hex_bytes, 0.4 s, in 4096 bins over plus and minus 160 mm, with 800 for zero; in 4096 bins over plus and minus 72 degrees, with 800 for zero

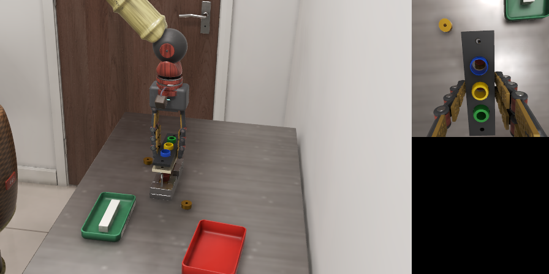R -63 644 1215, 1 100 0, -99 1 15, 47. Camera 747, 2 45 90, 100 -5 0

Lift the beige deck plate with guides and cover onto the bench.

7F6596689800800800AF4
